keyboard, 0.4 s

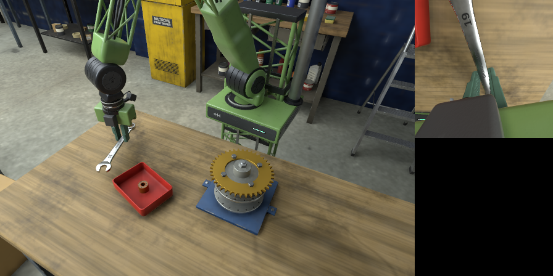R -276 576 667, 1 100 1, -98 1 20, 18. Camera 617, 1 64 77, 100 -1 0

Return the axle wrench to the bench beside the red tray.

> a18 f35 w3 q6 x18
